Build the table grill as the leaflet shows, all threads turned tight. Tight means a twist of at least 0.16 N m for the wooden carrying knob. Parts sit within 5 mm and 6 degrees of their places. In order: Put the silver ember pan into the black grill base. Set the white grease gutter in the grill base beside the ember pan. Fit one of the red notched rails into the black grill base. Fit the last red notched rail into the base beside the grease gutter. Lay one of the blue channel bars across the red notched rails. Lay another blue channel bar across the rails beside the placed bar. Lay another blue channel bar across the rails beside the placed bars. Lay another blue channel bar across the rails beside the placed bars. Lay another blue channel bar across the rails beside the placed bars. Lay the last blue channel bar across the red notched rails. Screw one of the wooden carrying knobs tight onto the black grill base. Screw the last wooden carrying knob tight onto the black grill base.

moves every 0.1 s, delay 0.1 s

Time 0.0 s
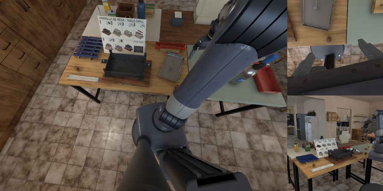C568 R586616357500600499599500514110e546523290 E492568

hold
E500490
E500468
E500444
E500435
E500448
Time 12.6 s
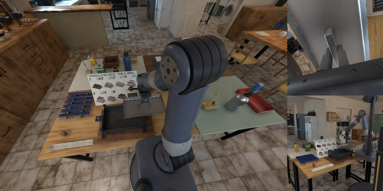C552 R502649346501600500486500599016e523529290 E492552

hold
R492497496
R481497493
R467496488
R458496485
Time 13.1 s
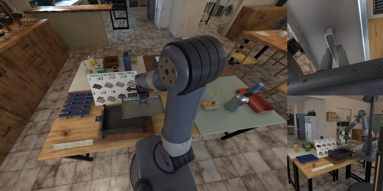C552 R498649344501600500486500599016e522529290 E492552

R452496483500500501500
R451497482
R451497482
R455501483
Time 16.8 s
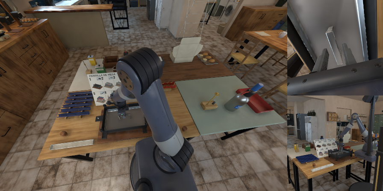C552 R464668333500600500487500599036e498540299 E492552

R475475482
R464488474500500500506
R459495471
R458496470
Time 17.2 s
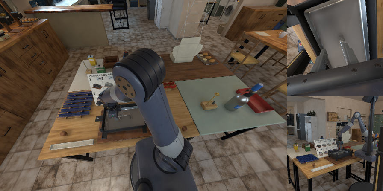C552 R451659325500600501487499599042e498537292 E492552

R458496470
R459497471499500501504
R458499471
R459503471
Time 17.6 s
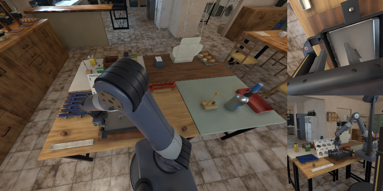C552 R433658312500600500487500599046e489539286 E492552

R462513473
R465523475
R466530477
R468532478
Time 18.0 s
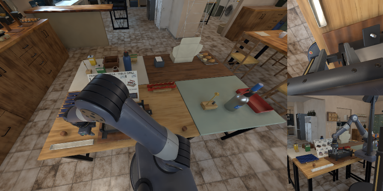C552 R416665301500600500487500599046e477547282 E492552

R470533478
R470533479
R471532480
R473529481
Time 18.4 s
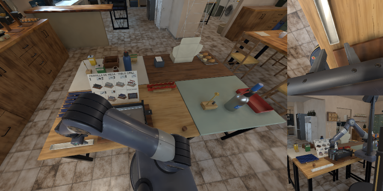C552 R402680292500600500487500599046e464560279 E492552

R480522486
R487515490500501500500
R494507495
R498501498
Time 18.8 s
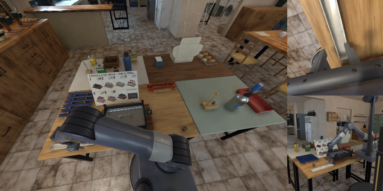C552 R394689286501600500488500599046e456571276 E492552

hold
hold
R491500499500500501495
R478500498500500501483
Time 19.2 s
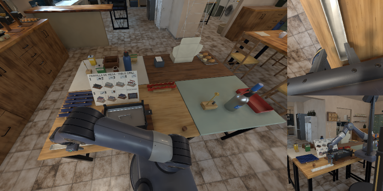C552 R393689286500600500488500599046e455572276 E492552

R465500496
R456501494500500500487
R460507494
R469512496
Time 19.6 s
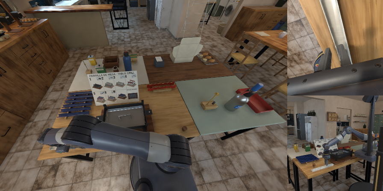C552 R377690284500600500488500599021e450583275 E492552

R484516498
R494517499
R499511500
hold
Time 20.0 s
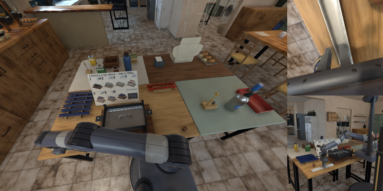C552 R371697283500600500488500599021e446597274 E492552

hold
R501500500500500500479
hold
R501499500
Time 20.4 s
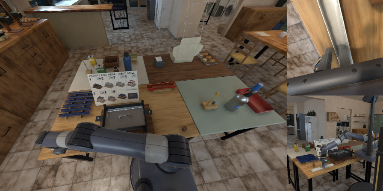C552 R371697283500600500488500599015e446598274 E492552

hold
hold
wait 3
R501489500
R503478500
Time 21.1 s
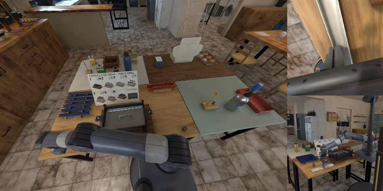C552 R371697283500600500488500599003e446598274 E492552

R507464501
R513456502
R521452504
R529455505
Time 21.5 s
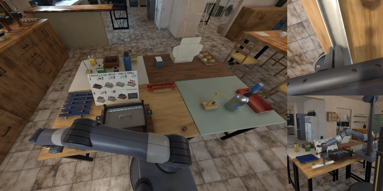C552 R373684284500600500488500599003e449586274 E492552

R535459505
R540463505
R545469507500499500500
R547478508
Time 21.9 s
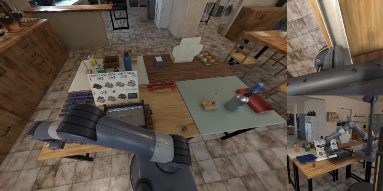C552 R388666286499600500488500599003e461563275 E492552

R550487508
R552493508
R553497508
R554498508
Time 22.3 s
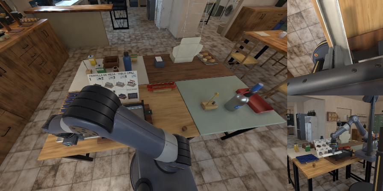C552 R409660289499600500487500599003e475548276 E492552

R553499509
R554499509
R553499509
R553499508
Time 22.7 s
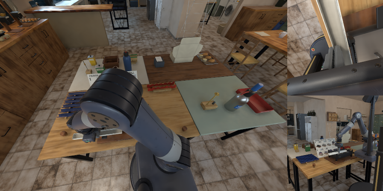C552 R432660292499600500487500599003e488538277 E492552

R553500508
R554500508
R553499509
R554499509
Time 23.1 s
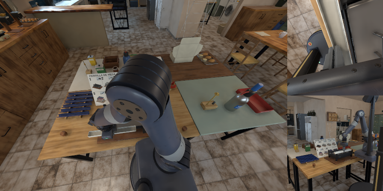C552 R454660296499600500487500599003e501532277 E492552

R552499508
R554499508501499499500
R550499508
R547500508
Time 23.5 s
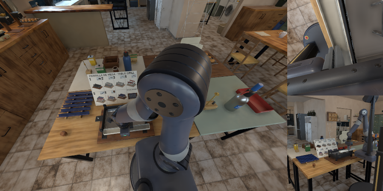C552 R477660299499600500486500599003e514528277 E492552

R537499506
R525499504
R513499503
hold
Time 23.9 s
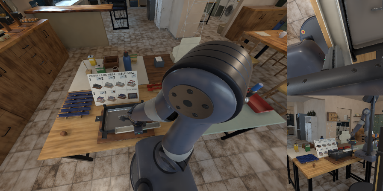C552 R493660301500600500486500599003e523526275 E492552

hold
hold
hold
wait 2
R500500501
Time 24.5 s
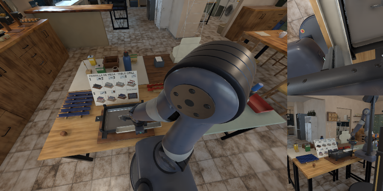C552 R494660302500600500486500599003e523526275 E492552

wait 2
R501499500
hold
R496499499
R487500497501500501500
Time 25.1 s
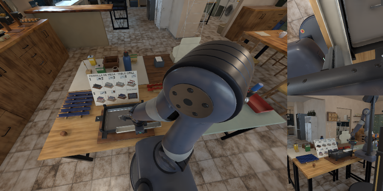C552 R494660302500600500486500599003e523526275 E492552

R475500495502500501500
R462501492503501502500
R456502491503501502500
R455504491503500503500
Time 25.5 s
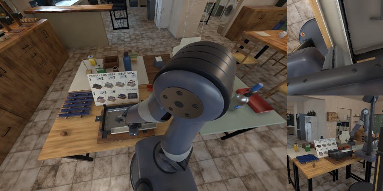C552 R483660300499600503487497599003e518527275 E492552

R465511495504500502500
R481521500504500502500
R493524503
R499520503501500501500
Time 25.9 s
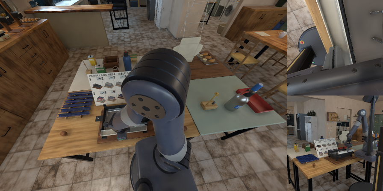C552 R468666298496600509487491599003e504531278 E492552

R502513502
R504505501501500500500
R504501501
R503502500501500499500
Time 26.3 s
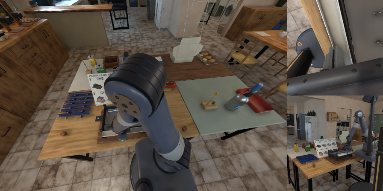C552 R468672299496599510487490599003e498534281 E492552

R501503498500500498500
R500501496
R501501496497500499500
R501501498492500498500
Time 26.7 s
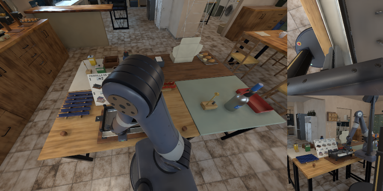C552 R469673298497599510487489599003e496534281 E492552

R501502500490501498500
R500504501
hold
hold
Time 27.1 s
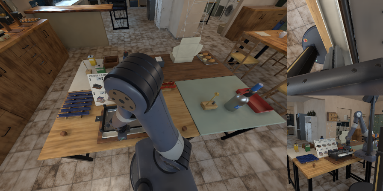C552 R468673298500600500487500599003e496535284 E492552

R500502501500500500500
R500500501500500500514
hold
R501500501
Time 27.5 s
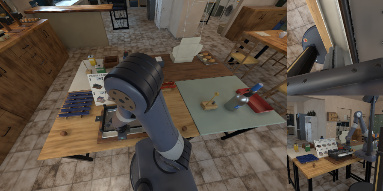C552 R468673298500600500487500599005e496535284 E492552

hold
hold
R501499500
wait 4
R501489500
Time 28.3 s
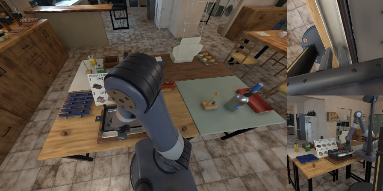C552 R468673298500600500487500599017e496535284 E492552

R502479502500500500503
R507474512
R512476525500500500504
R517485538
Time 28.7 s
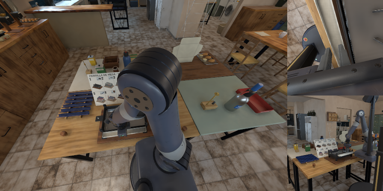C552 R470664302500600500487500599023e504532281 E492552

R521495546500500500504
R523499550
R523500549501499500505
R523500550
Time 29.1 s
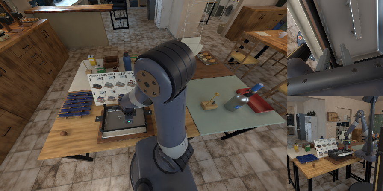C552 R479662321499600500487500599032e510531287 E492552

R523500550501500499504
R523500551
R523501551501500500505
R523501550
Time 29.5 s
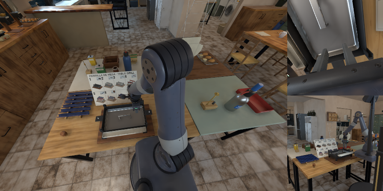C552 R489662342500600500486500599041e513534298 E492552

R523500550500499499503
R522501550
R522502549501500500503
R523504550
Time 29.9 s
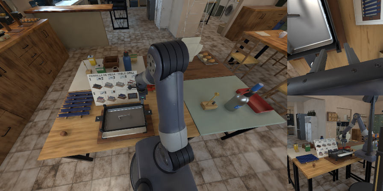C552 R498662364500600499485501599047e517539310 E492552

R523506549
R521509547
R522510548
R522512548501499500500
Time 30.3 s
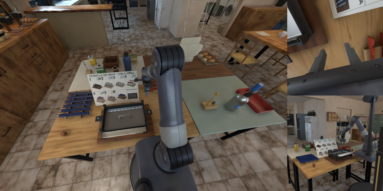C552 R508666385499600500486500599048e521547323 E492552

R522513547
R522513548
R521512547
R521512546
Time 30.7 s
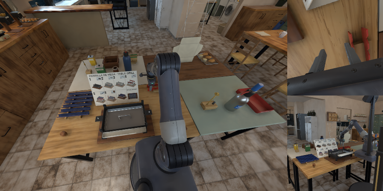C552 R518671406499600500485500599048e525561336 E492552

R522513547
R520512545
R519511543501499500500
R515509534
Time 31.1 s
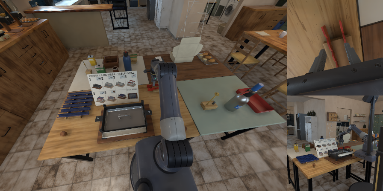C552 R527677426499600500485500599048e529579348 E492552

R511506523
R504501511
R501499503
hold
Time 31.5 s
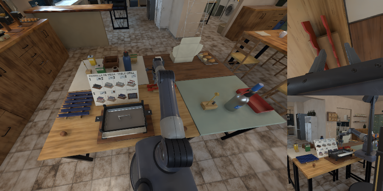C552 R531680434499600500484500599048e532595353 E492552

hold
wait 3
R500498498
hold
R500499499
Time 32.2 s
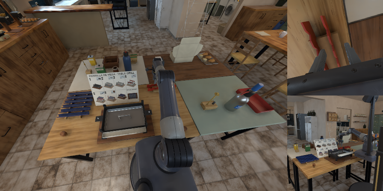C552 R531680434500600500484500599048e532594353 E492552

hold
hold
R508500499500500500495
R517501500500500500484
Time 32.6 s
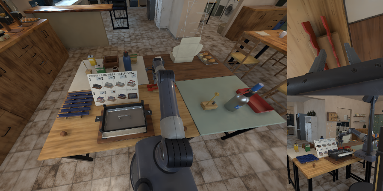C552 R530680434500600500484500599048e532594353 E492552

R527503500
R533505500500500500485
R533508500
R528511500
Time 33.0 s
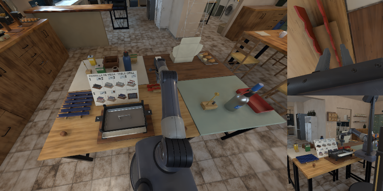C552 R541681434500600500484500599023e537596353 E492552

R518515500500501499500
R509519499500501499497
R503518500
R501515500
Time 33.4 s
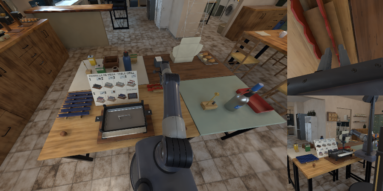C552 R549688434500600500485500599020e541602354 E492552

R500508499
hold
hold
R500499500500500500480
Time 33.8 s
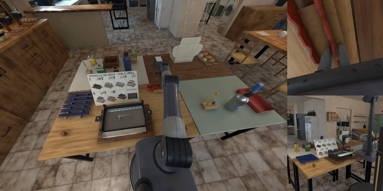C552 R550692434500600500485500599020e542605354 E492552

hold
R500499499
hold
hold
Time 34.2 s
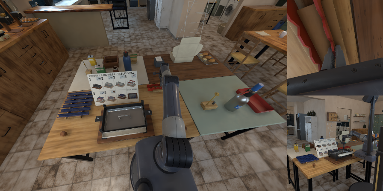C552 R550692434500600500485500599005e542606354 E492552

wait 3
R500489499
R499478498
R497465495
R493458490
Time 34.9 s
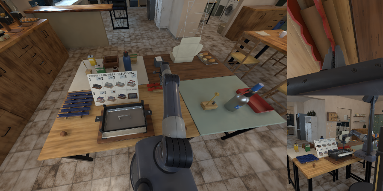C552 R549688434500600500485500599005e541602354 E492552

R485456482
R479460474
R475461470
R475461469
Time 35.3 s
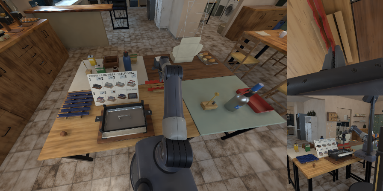C552 R543671427500600500485500599005e538581348 E492552

R476462470
R475463470
R474468469
R472473466
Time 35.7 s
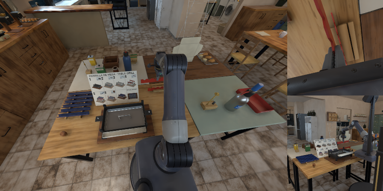C552 R533655415500600500485500599005e533561337 E492552

R470486463500501501500
R467497461
R466502460
R467503460
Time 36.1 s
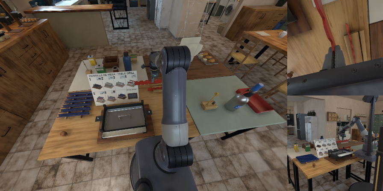C552 R519648400500600501486499599005e527548325 E492552

R466503458
R466502459
R467502460499500500500
R468503460499501500500
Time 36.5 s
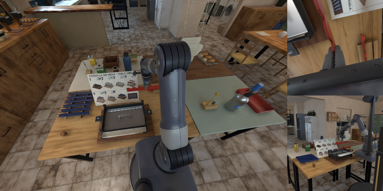C552 R504650383500600501486499599005e521541315 E492552

R468503461
R470502464
R477501472
R485500481
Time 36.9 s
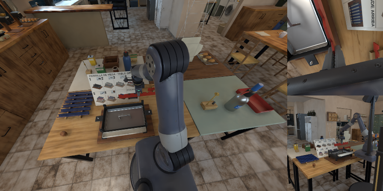C552 R490652366500600500487500599005e515537307 E492552

R493500490
hold
hold
hold
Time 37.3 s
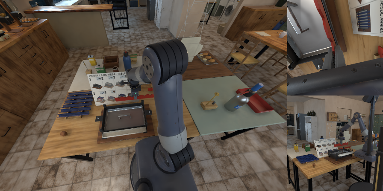C552 R485652362500600500487500599005e514537305 E492552

hold
hold
R502499499
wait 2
R501499500
hold
R500499499
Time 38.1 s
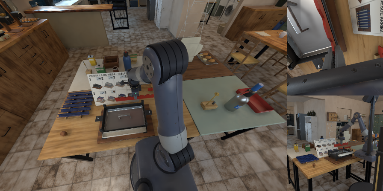C552 R486652362500600500487500599005e514537305 E492552

R492499498
R483500496
R472502494500500501500
R463503493500500502500
